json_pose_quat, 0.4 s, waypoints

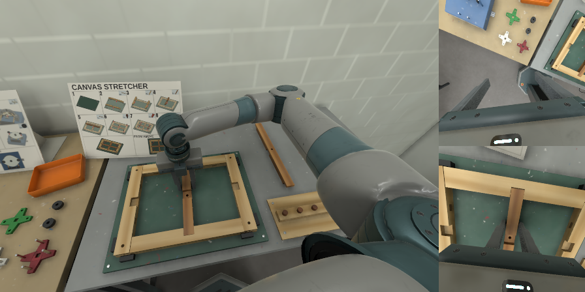R 477 -68 20, 0 0 -100, -25 -97 0, 37. L 340 434 302, 0 -1 -100, 28 -96 0, 128. Base. Head -25 46. Camera 127 -32 566, 63 -29 -72, -42 -91 0
{"right": {"position": [0.477, -0.068, 0.020], "rotation": [0.000, 0.992, -0.129, 0.001], "gripper": 0.037}, "left": {"position": [0.340, 0.434, 0.302], "rotation": [0.003, 0.990, 0.141, -0.002], "gripper": 0.128}, "base": [0.000, 0.000, 0.000], "head": [-0.435, 0.801]}

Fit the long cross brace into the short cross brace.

{"right": {"position": [0.477, -0.067, 0.034], "rotation": [0.001, 0.992, -0.129, 0.001], "gripper": 0.043}}
